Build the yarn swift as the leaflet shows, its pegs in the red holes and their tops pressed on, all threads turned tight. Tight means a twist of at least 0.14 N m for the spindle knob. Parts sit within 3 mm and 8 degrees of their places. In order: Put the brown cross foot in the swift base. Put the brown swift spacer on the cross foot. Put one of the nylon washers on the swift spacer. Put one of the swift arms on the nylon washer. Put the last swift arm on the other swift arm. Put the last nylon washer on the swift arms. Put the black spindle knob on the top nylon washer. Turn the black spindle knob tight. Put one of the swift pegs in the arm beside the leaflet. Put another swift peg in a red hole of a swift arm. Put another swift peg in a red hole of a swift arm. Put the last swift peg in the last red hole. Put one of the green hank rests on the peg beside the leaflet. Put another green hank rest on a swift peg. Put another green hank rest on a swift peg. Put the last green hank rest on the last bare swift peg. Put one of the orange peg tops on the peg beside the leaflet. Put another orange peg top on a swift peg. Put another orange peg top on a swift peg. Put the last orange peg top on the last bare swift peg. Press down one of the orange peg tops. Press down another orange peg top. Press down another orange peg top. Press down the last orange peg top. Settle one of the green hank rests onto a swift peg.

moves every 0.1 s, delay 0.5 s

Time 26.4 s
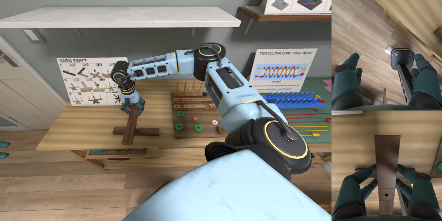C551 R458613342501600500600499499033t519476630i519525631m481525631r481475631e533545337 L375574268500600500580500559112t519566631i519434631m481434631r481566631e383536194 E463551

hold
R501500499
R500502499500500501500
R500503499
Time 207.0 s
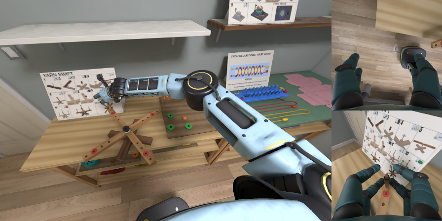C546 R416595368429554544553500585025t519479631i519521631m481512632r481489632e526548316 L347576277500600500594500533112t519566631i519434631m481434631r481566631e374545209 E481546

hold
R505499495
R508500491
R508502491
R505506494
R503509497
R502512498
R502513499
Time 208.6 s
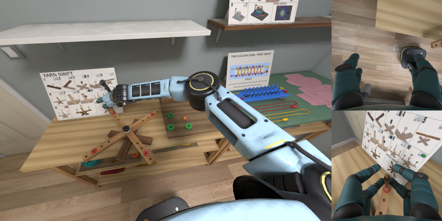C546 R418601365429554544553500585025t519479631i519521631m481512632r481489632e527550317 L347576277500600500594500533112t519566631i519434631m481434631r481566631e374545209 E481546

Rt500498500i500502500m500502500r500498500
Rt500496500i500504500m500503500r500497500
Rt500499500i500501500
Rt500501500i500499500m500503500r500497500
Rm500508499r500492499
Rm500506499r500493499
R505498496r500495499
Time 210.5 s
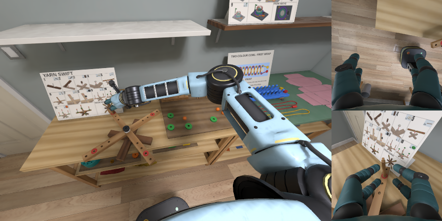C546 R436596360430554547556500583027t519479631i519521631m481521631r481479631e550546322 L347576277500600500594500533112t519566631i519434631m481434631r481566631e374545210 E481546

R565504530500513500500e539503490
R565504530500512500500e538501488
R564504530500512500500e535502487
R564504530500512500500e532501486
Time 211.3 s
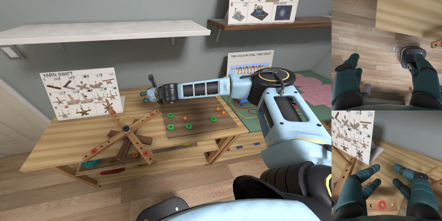C546 R479598377446554564577500564027t519479631i519521631m481521631r481479631e580548317 L346576277500600500594500533112t519566631i519434631m481434631r481566631e374545209 E481546

R563504530500512500500e519501487
R562505531500512500500e514501490
R561508533500512500500e510503493
R557513535500512500500e503505498
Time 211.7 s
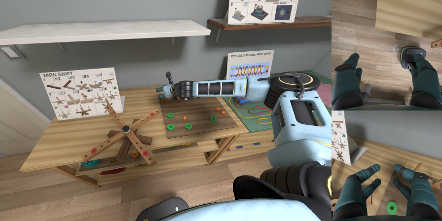C546 R500599388455554571585501553027t519479631i519521631m481521631r481479631e590548311 L346576277500600500594500533112t519566631i519434631m481434631r481566631e374545210 E481546

R551518537500512500500e495506504
R540523536500510500500
R525525532501507499500
R513522525
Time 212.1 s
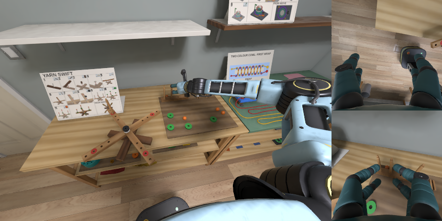C546 R521601399465554577591501541027t519479631i519521631m481521631r481479631e596549308 L346576277500600500594500533112t519566631i519434631m481434631r481566631e374545210 E481546

R503515518
R499508511
R498503505
hold
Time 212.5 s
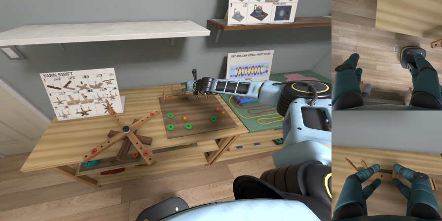C546 R538608411475554580596501529027t519479631i519521631m481521631r481479631e593552310 L346576277500600500594500533112t519566631i519434631m481434631r481566631e374545209 E481546

hold
hold
hold
hold
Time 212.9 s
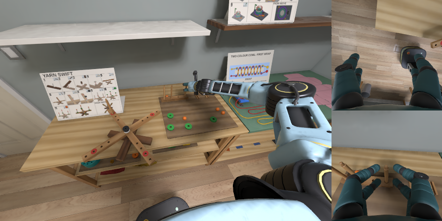C546 R539613418477554581596500527027t519479631i519521631m481521631r481479631e589554312 L346576277500600500594500533112t519566631i519434631m481434631r481566631e374545209 E481546

R499500499
hold
hold
hold
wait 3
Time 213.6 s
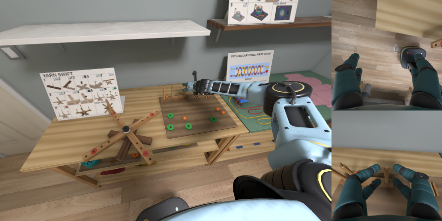C546 R539613418477554581596500527027t519479631i519521631m481521631r481479631e589554313 L346576277500600500594500533112t519566631i519434631m481434631r481566631e374545209 E481546

hold
R499502506
R498504513499501501500
R496506516
R496505515
R497503509
R499500504501500500500
hold
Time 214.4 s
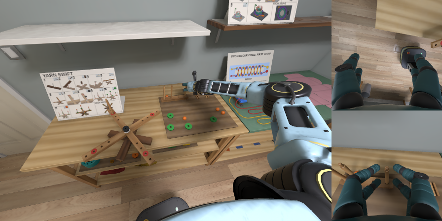C546 R538613419477554581596500527027t519479631i519521631m481521631r481479631e586554314 L346576277500600500594500533112t519566631i519434631m481434631r481566631e374545209 E481546

R501499499
hold
hold
Rm500492501r500507501
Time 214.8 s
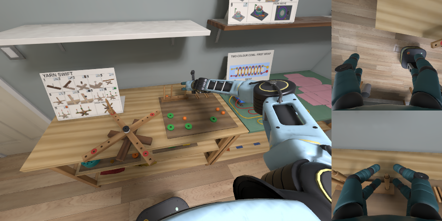C546 R537615424477555581596501526027t519479631i519521631m481521631r481479631e582555316 L346576277500600500594500533112t519566631i519434631m481434631r481566631e374545209 E481546

hold
Rm500491500r500508501
Rm500493499r500507499
Rr500505499
Rm500496499r500506499
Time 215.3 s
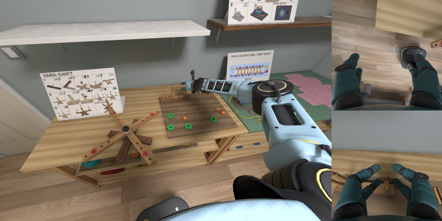C546 R537615424477554581596501526027t519479631i519521631m481520631r481480631e582555316 L346576277500600500594500533112t519566631i519434631m481434631r481566631e374545209 E481546

Rm500493499r500509498
Rm500491498r500511498
Rm500489497r500512497
Rm500486495r500513495
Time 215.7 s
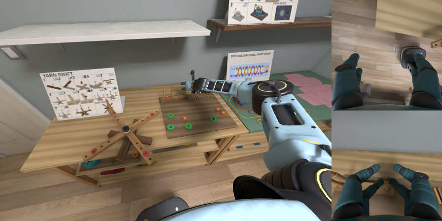C546 R537615424477554581596501526027t519479631i519521631m481512632r481487632e582555316 L346576277500600500594500533112t519566631i519434631m481434631r481566631e374545209 E481546

Rm500485494
hold
hold
R501493499
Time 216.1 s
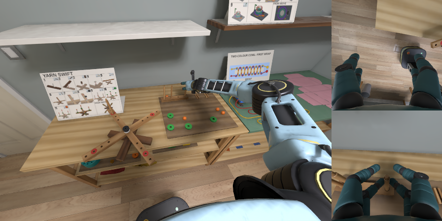C546 R537615424477554581596501526027t519479631i519521631m481512633r481489633e582555316 L346576277500600500594500533112t519566631i519434631m481434631r481566631e374545209 E481546

R500486499
R500480499
R500476497
R497469494500498500500e504479498
R491463489500496500500
R481461480500492500500
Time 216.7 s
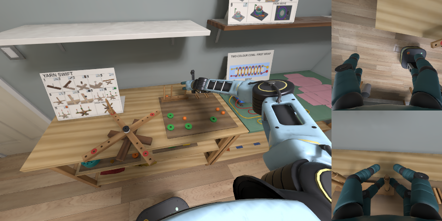C546 R537613424477554581596501526027t519479631i519521631m481512633r481489633e582554316 L346576277500600500594500533112t519566631i519434631m481434631r481566631e374545209 E481546

R471463470500489500500
R461468461500486500500
R456475456499485500500
R452482453499484500500
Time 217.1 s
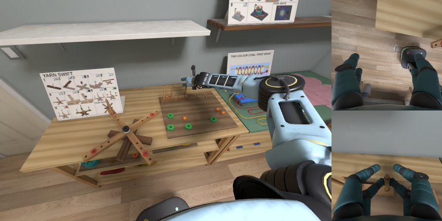C546 R536604423476554581596501528027t519479631i519521631m481512633r481489633e584548315 L346576277500600500594500533112t519566631i519434631m481434631r481566631e374545209 E481546

R451488452499484500500e504492496
R450492451500484500500e501493498
R450494451500484500500e498494500
R450496451500484501500e495495502
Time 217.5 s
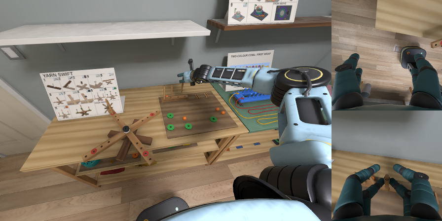C546 R524593412465554577591500541027t519479631i519521631m481512633r481489633e589543311 L346576277500600500594500533112t519566631i519434631m481434631r481566631e374545209 E481546

R450497451500484501500
R450498451499485501500
R450498450499485500500
R450497451499485500500
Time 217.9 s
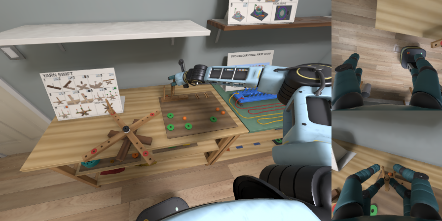C546 R507589396453554569583500556027t519479631i519521631m481512633r481489633e591540310 L346576277500600500594500533112t519566631i519434631m481434631r481566631e374545209 E481546

R450497451500484500500e481494509
R451497451500484500500e478494510
R451497451500485501500e476494510
R451497451500485501500
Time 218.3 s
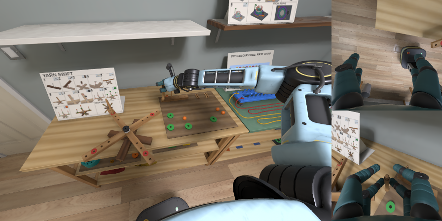C546 R490588380441554560572500570027t519479631i519521631m481512633r481489633e588539312 L346576277500600500594500533112t519566631i519434631m481434631r481566631e374545210 E481546

R451497451500485501500
R451497452500485500500
R452497452500485500500e464494509
R452497452500485500500e461492507
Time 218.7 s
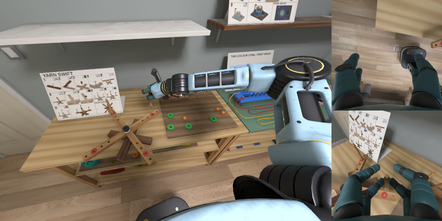C546 R473587363432554549558500581027t519479631i519521631m481512633r481489633e581538315 L346576277500600500594500533112t519566631i519434631m481434631r481566631e374545210 E481546

R452497452499485501500
R451497452499485501500
R451497452500485501500
R452499452500485500500
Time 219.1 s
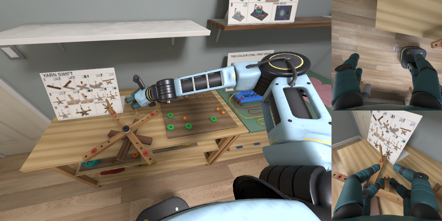C546 R453587345424555535542500591027t519479631i519521631m481512633r481489633e571537318 L346576277500600500594500533112t519566631i519434631m481434631r481566631e374545209 E481546

R452500452500485500500e451495496
R452503452500485501500e449496493
R453507454500486501500
R460513460500489501500
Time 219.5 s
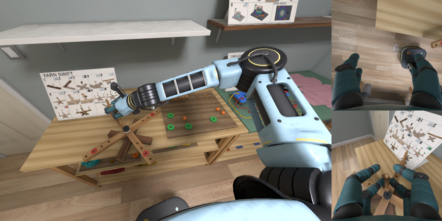C546 R438586331419555523528501596027t519479631i519521631m481512633r481489633e557535320 L346576277500600500594500533112t519566631i519434631m481434631r481566631e374545210 E481546

R469517468500492501500
R481518480
R492518489
R498512496
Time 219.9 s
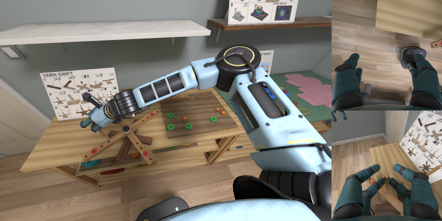C546 R421587315417555509511501599027t519479631i519521631m481512633r481489633e540533318 L347576277500600500594500533112t519566631i519434631m481434631r481566631e374545210 E481546

hold
hold
hold
R502500500
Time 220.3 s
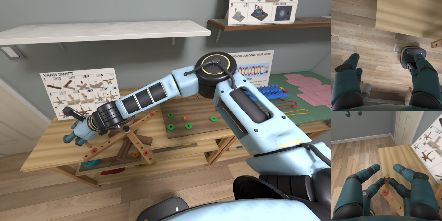C546 R413593307416554503504501600027t519479631i519521631m481512633r481489633e531539317 L347576277500600500594500533112t519566631i519434631m481434631r481566631e375545210 E481546

hold
hold
hold
hold
hold
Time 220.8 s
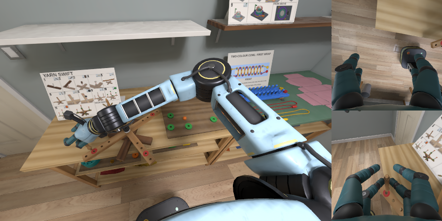C546 R413595306416554503504501600027t519479631i519521631m481512633r481489633e531541317 L347576277500600500594500533112t519566631i519434631m481434631r481566631e374545210 E481546

hold
hold
R502499499
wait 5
R506500497
R509501495
R509503495
R506505497
R503509499
R502511499
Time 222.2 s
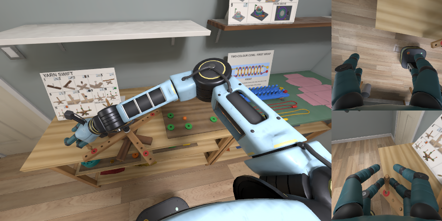C546 R413595306416554503504501600027t519479631i519521631m481512633r481489633e531541318 L347576277500600500594500533112t519566631i519434631m481434631r481566631e374545210 E481546

R501513499
R501512499
R502509499
hold
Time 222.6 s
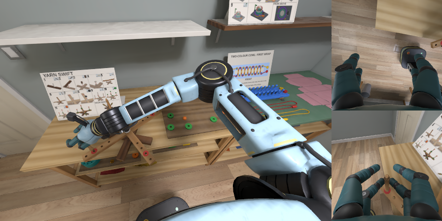C546 R415596305416554503504501600027t519479631i519521631m481512633r481489633e533543319 L347576277500600500594500533112t519566631i519434631m481434631r481566631e374545210 E481546

hold
hold
hold
Rm500499499r500501499
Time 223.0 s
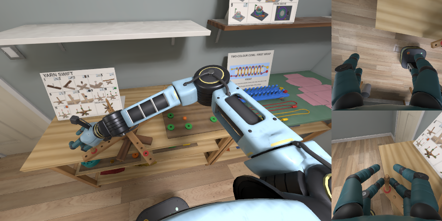C546 R415600305416554503504501600027t519479631i519521631m481512633r481489633e533547319 L347576277500600500594500533112t519566631i519434631m481434631r481566631e374545210 E481546

Rm500501500r500501500
Rt500498500i500502500m500502500r500498500
Rt500496500i500504500m500503500r500497500
Rt500499500i500501500
Rt500502500i500498500m500503500r500497500
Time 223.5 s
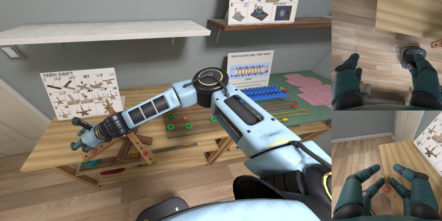C546 R415601305416554503504501600027t519479631i519521631m481512633r481489633e533548319 L347576277500600500594500533112t519566631i519434631m481434631r481566631e374545210 E481546

Rm500508499r500491499
Rm500506499r500493499
R502499500
R509497499m500501499r500499499
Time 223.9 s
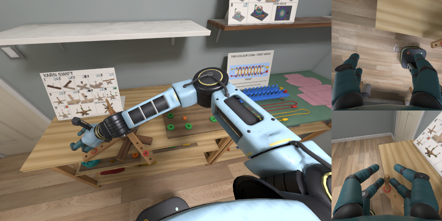C546 R415601305416554503504501600032t519476631i519524631m481515633r481486633e533548319 L347576277500600500594500533112t519566631i519434631m481434631r481566631e374545210 E481546

R517494499
R526491498
R532490499e525490505
R539490505500502500500
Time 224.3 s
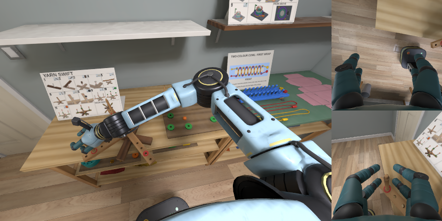C546 R415601305416554503504501600026t519479631i519521631m481521632r481479632e533548319 L347576277500600500594500533112t519566631i519434631m481434631r481566631e374545210 E481546

R545490513500505500500
R550493524500510500500
R553495534500513500500
R552498541500516499500e551501498
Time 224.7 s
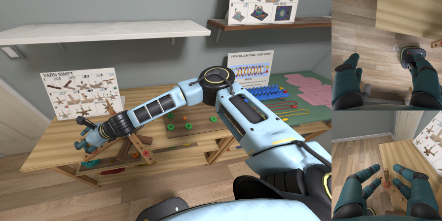C546 R422599305416554503504501600026t519479631i519521631m481521631r481479631e540546321 L347576277500600500594500533112t519566631i519434631m481434631r481566631e374545210 E481546

R550500546500517499500e547500495
R548501549500517499500e543500493
R547502551500517500500e541501491
R546503552500517500500
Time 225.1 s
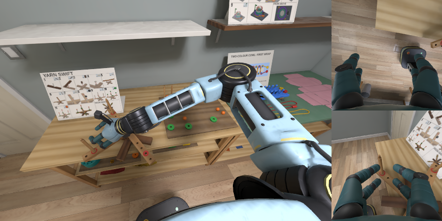C546 R438596312416554511513501599026t519479631i519521631m481521631r481479631e556546322 L347576277500600500594500533112t519566631i519434631m481434631r481566631e374545210 E481546

R546504553500517500500
R545503553500517500500
R545503552501517499500
R545503552501517499500
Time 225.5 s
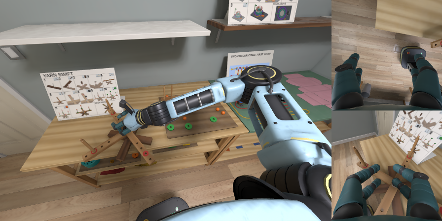C546 R454597328420554526532501595026t519479631i519521631m481521631r481479631e571547320 L346577277500600500594500533112t519566631i519434631m481434631r481566631e374546209 E481546

R545503552501517499500e519501490
R546503552500517500500e518501490
R545503552500517500500e514500492
R545503552500518500500e512501493
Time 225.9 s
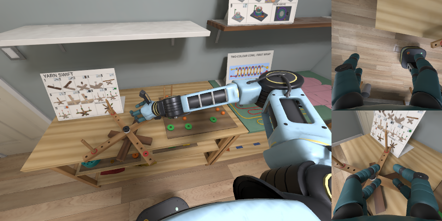C546 R469598347427554541550501587026t519479631i519521631m481521631r481479631e583549316 L346577277500600500594500533112t519566631i519434631m481434631r481566631e374546209 E481546

R545503552501518500500
R544504552501517500500
R543504552501517500500
R542506553500517500500
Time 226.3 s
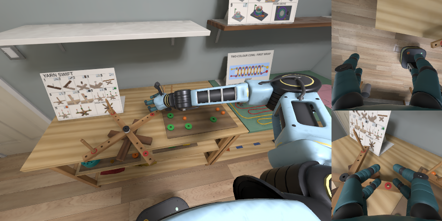C546 R485599367438554556567501574026t519479631i519521631m481521631r481479631e589549312 L346576277500600500594500533112t519566631i519434631m481434631r481566631e374546210 E481546

R540509554500517499500
R535514555501516499500e484505510
R529520553501515500500e477507514
R520523546501512500500e474510514
